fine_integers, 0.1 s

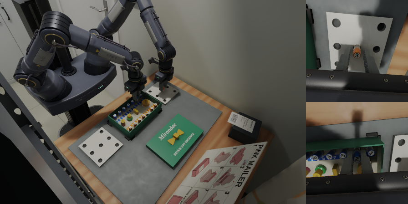R 425 106 72, 0 0 -100, 0 100 0, 15. L 475 272 55, 0 0 -100, 0 100 0, 28. Base. Camera 902 -371 784, -41 53 -75, 77 64 3
42476,10644,7205,-38,31397,49,1485,47531,27181,5544,31,-31382,30,2843,0,0,0

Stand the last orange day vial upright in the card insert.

42433,10658,5860,-41,31410,22,1093,47516,27163,5039,42,-31379,46,1143,-2,-1,2
